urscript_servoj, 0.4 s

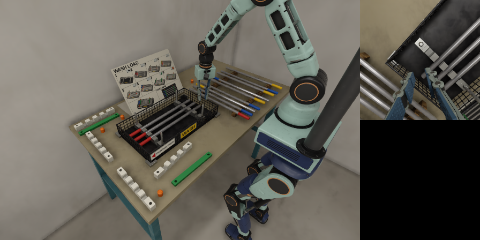R joints -11 33 -11 110 10 37 25, 492 22 123, 1 1 -100, 51 86 1, 27. Torso joints 401. Base. Camera -90 765 752, 55 -53 -65, -70 -71 -1
servoj([-0.1997, 0.5748, -0.1913, 1.9262, 0.1802, 0.6512, 0.4330])
rq_move(204)
set_torso([0.401])
set_base([0.000, 0.000, 0.0000])

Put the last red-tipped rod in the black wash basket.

servoj([0.0457, 0.5620, -0.1230, 1.9608, 0.1197, 0.6255, 0.0152])
set_base([0.000, 0.000, -0.0001])
